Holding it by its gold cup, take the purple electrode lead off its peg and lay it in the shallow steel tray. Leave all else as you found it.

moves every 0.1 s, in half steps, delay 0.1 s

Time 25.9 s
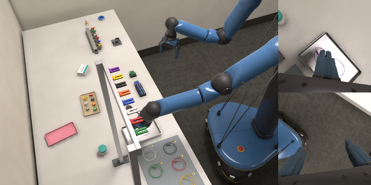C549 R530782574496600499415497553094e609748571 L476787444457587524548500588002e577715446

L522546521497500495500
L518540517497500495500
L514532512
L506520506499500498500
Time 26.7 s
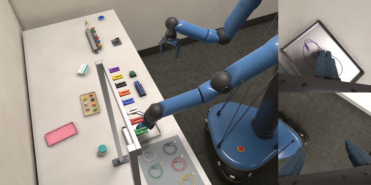C549 R531782575496600499415497553094e609748571 L481798449460589522548500588002e577716449

L500502500500500500520
hold
hold
L500500500
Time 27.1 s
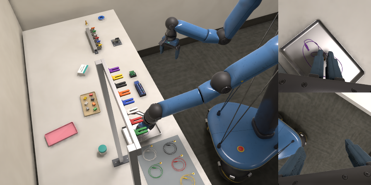C549 R531782575496600499415497553094e609748571 L481799449460589522548500588019e578716449

hold
hold
L500490500
L500474500
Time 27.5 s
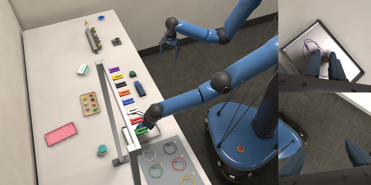C549 R530782574496600499415497553094e609748571 L481799449460589522548500588022e578716449

L503456498500500500512
L510442497
L516428492500500500528
L520420490
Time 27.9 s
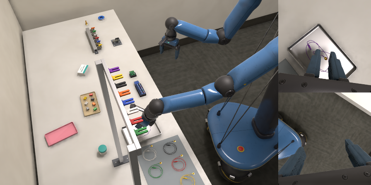C549 R530782574496600499415497553094e609748571 L482788448460589521548500588022e583723450

L522422489500500500540
L519426489500500500530
L515436491500500500523
L512452493
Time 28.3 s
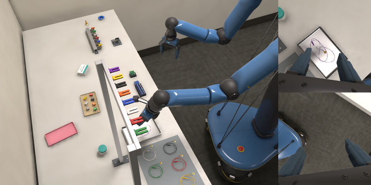C549 R530782574496600499415497553094e609748571 L487771446459589521548501588069e588728449

L509470495
L503486498
hold
hold
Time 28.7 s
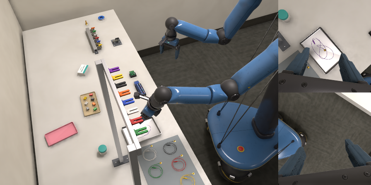C549 R530782574496600499415497553094e609748571 L488766445459589521548501588070e589729449

hold
hold
hold
hold
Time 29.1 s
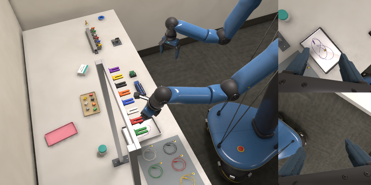C549 R530782574496600499415497553094e609748571 L488766445460589521548501588070e589729449

hold
hold
hold
hold
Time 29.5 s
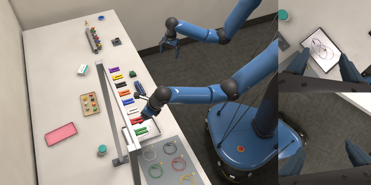C549 R530782574496600499415497553094e609748571 L488766445460589521548501588070e589729449

hold
hold
hold
hold
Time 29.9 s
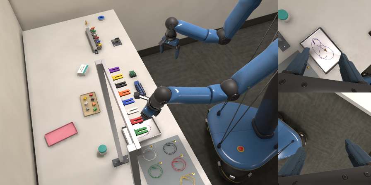C549 R530782574496600499415497553094e609748571 L488766445460589521548501588070e589729449

hold
hold
hold
hold
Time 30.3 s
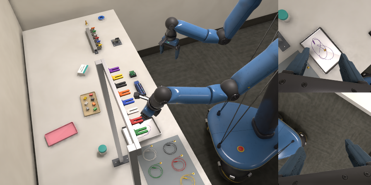C549 R530782574496600499415497553094e609748571 L488766445460589521548501588070e589729449

hold
hold
hold
hold
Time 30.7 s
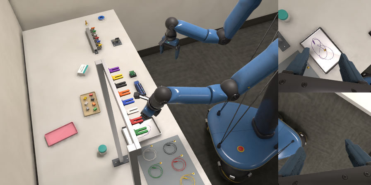C549 R530782574496600499415497553094e609748571 L488766445460589521548501588070e589729449

done
